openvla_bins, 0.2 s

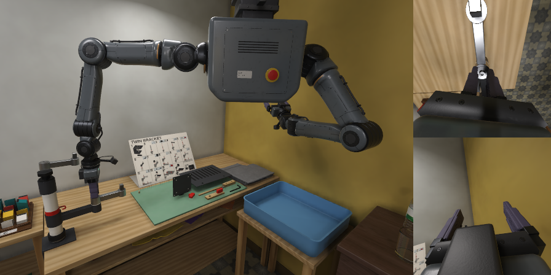R 389 -205 1209, -9 -62 78, 100 -6 7, 94. L -477 238 895, -3 97 26, 38 25 -89, 22. Base. Camera 1394, 2 -97 -26

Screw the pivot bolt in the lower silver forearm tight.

128 128 128 128 128 128 255 128 128 128 129 72 113 59 128 128 128
